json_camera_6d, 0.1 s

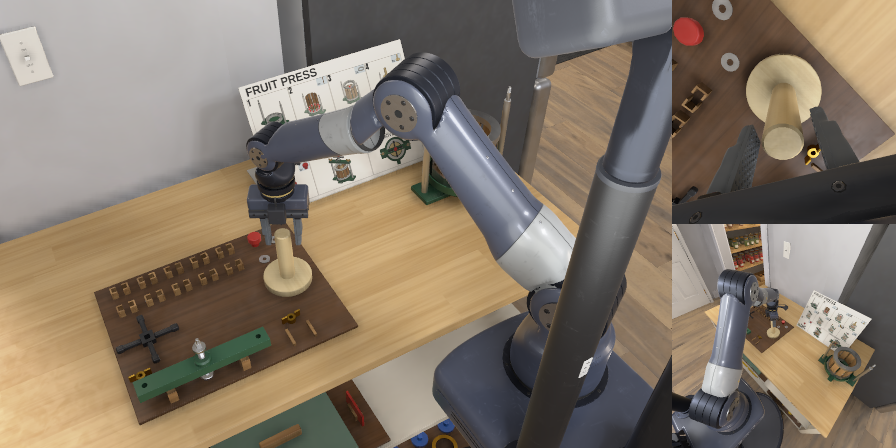R -104 27 1313, 4 73 69, 100 0 -5, 48. Base. Camera 1041, -4 -73 -68
{"arm": {"position": [-0.104, 0.027, 1.313], "rotation": [0.034, -0.688, 0.724, 0.999, -0.004, -0.051], "gripper": 0.048}, "base": [0.000, 0.000, 0.000]}

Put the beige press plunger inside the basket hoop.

{"arm": {"position": [-0.104, 0.027, 1.312], "rotation": [0.034, -0.689, 0.724, 0.999, -0.003, -0.050], "gripper": 0.020}, "base": [0.000, 0.000, 0.000]}
